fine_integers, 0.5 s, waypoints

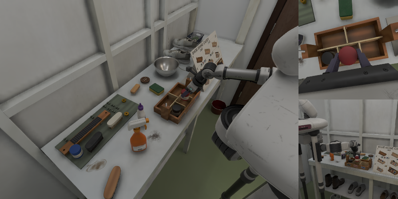R 608 -251 120, 45 8 -89, 19 -98 0, 50. Base. Camera 205 398 795, 53 -47 -70, -68 -73 -3
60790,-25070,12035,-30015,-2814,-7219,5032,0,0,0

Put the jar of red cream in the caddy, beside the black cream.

60926,-24923,10435,-29994,-2968,-7226,4034,-15,-49,0
